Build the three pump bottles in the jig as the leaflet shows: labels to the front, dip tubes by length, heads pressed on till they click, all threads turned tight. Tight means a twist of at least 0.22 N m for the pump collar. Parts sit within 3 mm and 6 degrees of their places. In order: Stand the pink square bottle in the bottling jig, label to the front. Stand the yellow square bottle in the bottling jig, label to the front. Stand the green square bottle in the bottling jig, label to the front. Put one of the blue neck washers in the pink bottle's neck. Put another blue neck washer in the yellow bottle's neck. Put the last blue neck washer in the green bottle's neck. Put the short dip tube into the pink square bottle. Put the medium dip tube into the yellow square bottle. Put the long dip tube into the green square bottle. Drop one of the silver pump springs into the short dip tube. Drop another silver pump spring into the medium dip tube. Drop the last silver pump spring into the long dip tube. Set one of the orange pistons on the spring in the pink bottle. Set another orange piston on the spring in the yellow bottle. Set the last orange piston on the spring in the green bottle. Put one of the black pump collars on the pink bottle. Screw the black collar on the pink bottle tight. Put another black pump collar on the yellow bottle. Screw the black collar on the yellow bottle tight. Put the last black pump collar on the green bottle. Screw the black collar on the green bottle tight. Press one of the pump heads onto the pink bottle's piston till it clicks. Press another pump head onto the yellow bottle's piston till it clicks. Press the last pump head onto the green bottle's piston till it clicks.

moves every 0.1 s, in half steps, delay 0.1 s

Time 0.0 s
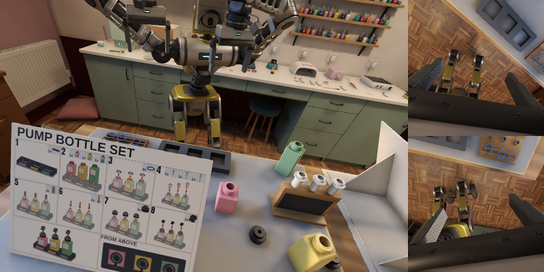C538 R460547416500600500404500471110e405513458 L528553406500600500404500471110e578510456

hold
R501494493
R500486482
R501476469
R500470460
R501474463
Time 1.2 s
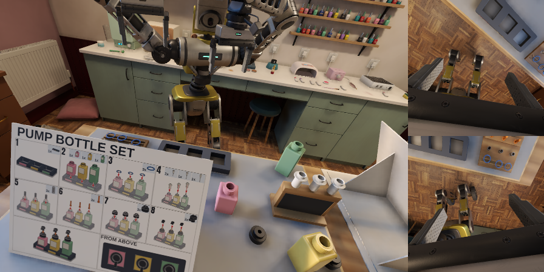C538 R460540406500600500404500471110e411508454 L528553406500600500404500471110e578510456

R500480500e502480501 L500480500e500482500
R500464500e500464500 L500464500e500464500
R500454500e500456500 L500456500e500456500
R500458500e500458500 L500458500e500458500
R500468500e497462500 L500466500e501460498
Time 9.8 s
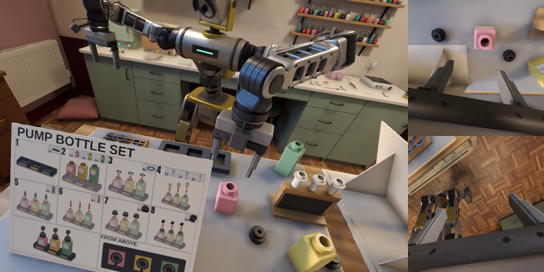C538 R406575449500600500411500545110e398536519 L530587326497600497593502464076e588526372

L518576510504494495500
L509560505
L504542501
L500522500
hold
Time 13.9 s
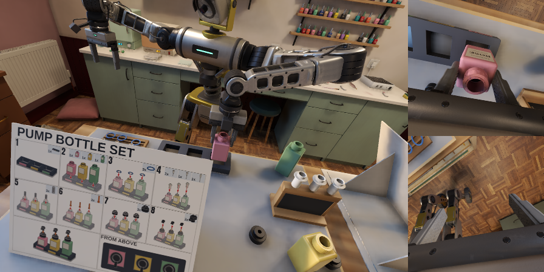C538 R406575449500600500411500545110e398536519 L529605372500600500599500486055e598530375

L500500500
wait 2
L500504500500502500500
L500508503
L499510504502502501500
L497512503
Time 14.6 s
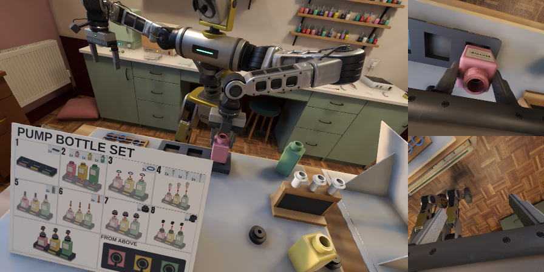C538 R406575449500600500411500545110e398536519 L529606372500600500599500485055e598531375

L500512500
L500512500
L500510500
L500510500
L500512500
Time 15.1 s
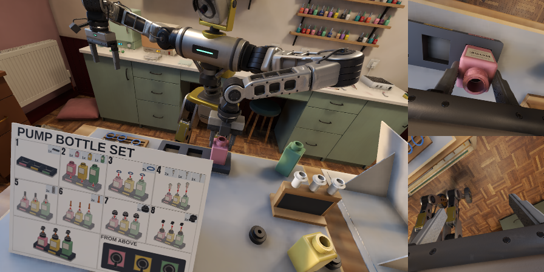C538 R406575449500600500411500545110e398536519 L528609372499600500599501484055e597532374

L500512500
L500510500
L500510500
L500510500
L500510500
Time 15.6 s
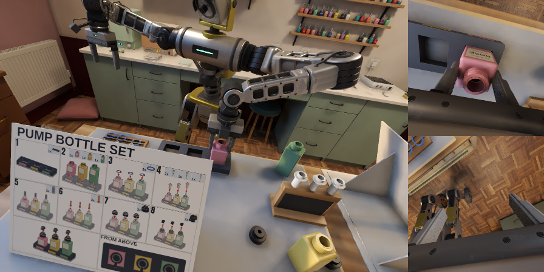C538 R406575449500600500411500545110e398536519 L528613372499600501599501484055e597533374

L500508500
L500504500500500500511
hold
hold
hold
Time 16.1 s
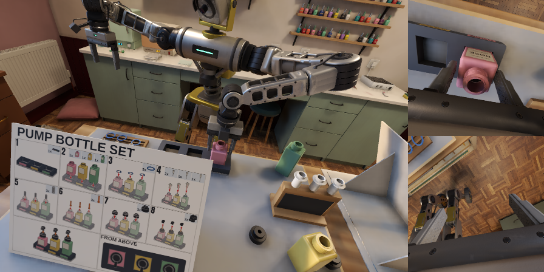C538 R406575449500600500411500545110e398536519 L528614372499600500599501484066e597534373

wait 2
L500476500
L501450498500500500510
L506428484498498499500
L515420465496496499500
L530444433494490498500
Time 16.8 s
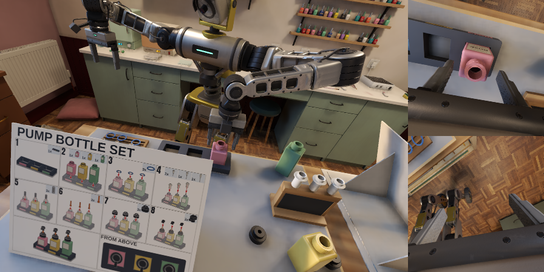C538 R406575449500600500411500545110e398536519 L529602370500600499599500485076e601530377

L542476404494486498500
L550492389491484498500
L553492389489484498500
L557492390489484498500
L558492391489484498500e502500501
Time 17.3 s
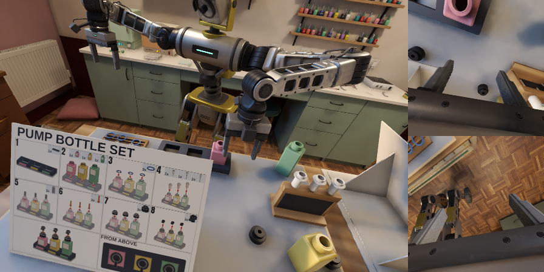C538 R406575449500600500411500545110e398536519 L540596346501600493600499497076e605532379

L563492393490484499500
L566490395489484498500
L572492401489484498500
L575490403489484498500
L580492406490484499500
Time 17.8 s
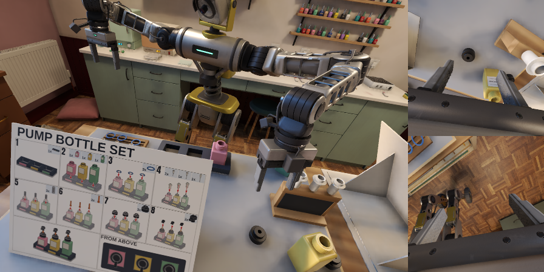C538 R406575449500600500411500545110e398536519 L561593315504599484599498514076e605534378

L579492407489486501500
L574500413487486499500e476502484
L563510425490488499500
L539522452493492499500
L517532480
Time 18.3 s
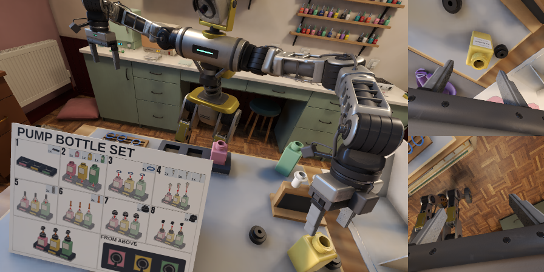C538 R406575449500600500411500545110e398536519 L580593293507597477596500527076e599536374

L502522494
L498508499
hold
hold
L496512505500504500500
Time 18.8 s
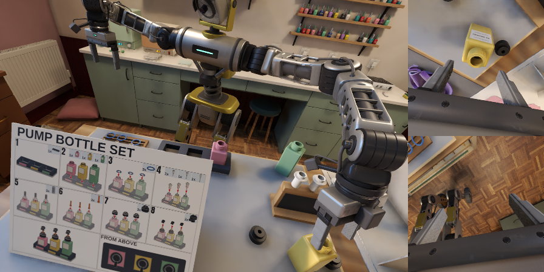C538 R406575449500600500411500545110e398536519 L581597292507597475596500528076e599537374

L494526510500506500500
L496536507
L499538502499502502500
L500540500
L500540500
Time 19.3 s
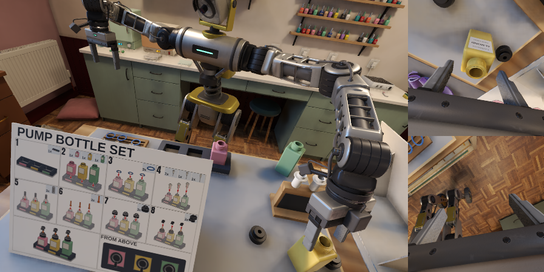C538 R406575449500600500411500545110e398536519 L580605293506597475597500525076e600540374

L499532502
L499522502
L500512500
hold
hold
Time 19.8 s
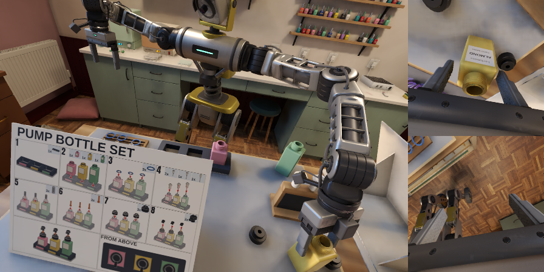C538 R406575449500600500411500545110e398536519 L580611293506597475597500525076e600542374

L500500500500500500477
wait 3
L500500500500500500497
hold
hold
L497476503
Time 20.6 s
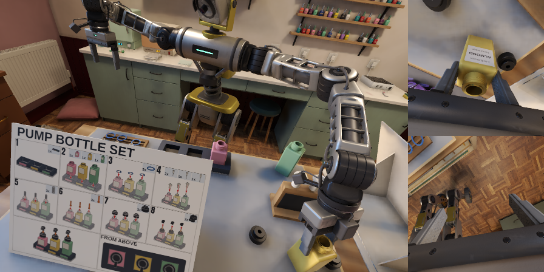C538 R406575449500600500411500545110e398536519 L580611293506597475597500525055e600542374

L489454509500502500500
L462448531500506500500
L434456557501508498500
L418464572501510498500e517474515
L411468576502512501500e511476512
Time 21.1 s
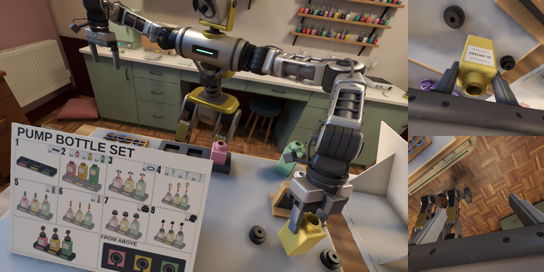C538 R406575449500600500411500545110e398536519 L567600304505597474598500519055e604537377

L410470578502512501500e503478508
L411472579500512500500e497482503
L413472583500512500500e490480499
L415470585502512501500e484476497
L418470587503512500500e478474494
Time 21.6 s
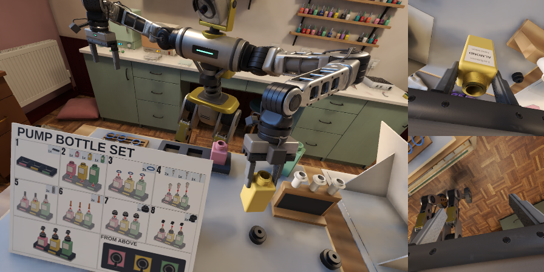C538 R406575449500600500411500545110e398536519 L543591326502596474600500508055e603531378

L421472590502514501500e476472494
L424472593502514501500
L427470595502512501500
L428470597500512500500
L431472596500512500500
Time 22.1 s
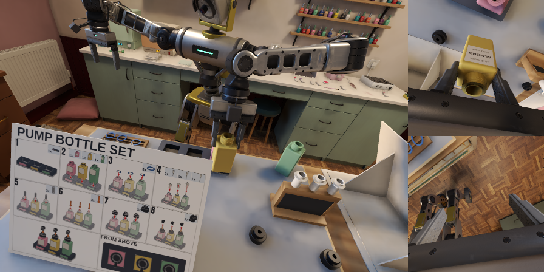C538 R406575449500600500411500545110e398536519 L522583352498596474600500496055e594523376

L434476599500512500500e443460495
L437486596502512501500e436462497
L448518577502510501500e439478494
L462550555502506501500
L479572530
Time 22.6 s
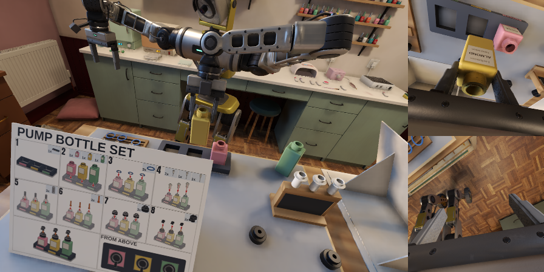C538 R406575449500600500411500545110e398536519 L508583373496596474599500487055e581515375

L492578512500502500500
L497566503
L499548502
L500524500
hold
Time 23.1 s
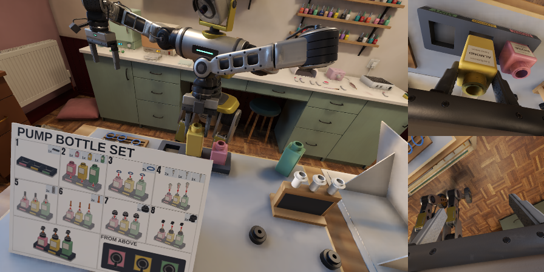C538 R406575449500600500411500545110e398536519 L506600376496596474599500486055e573522370

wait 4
L501498498
hold
hold
hold
L500504500
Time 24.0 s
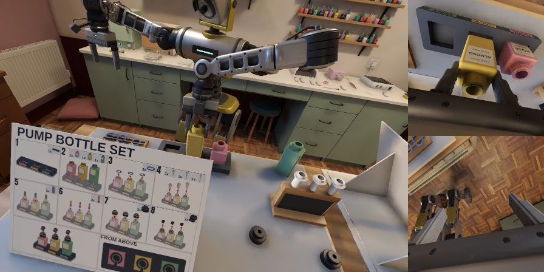C538 R406575449500600500411500545110e398536519 L506600375496596474599501486055e573522370

L500508500
L500510503
L500510503
L500512500
L500512500
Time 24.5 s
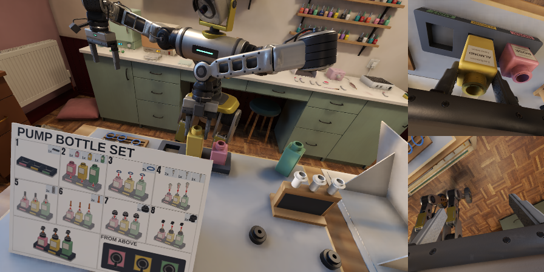C538 R406575449500600500411500545110e398536519 L506602376496596474599500486055e573523370

L500510500
L500510500
L500512500
L500512500e496500499
L500512500e496500499
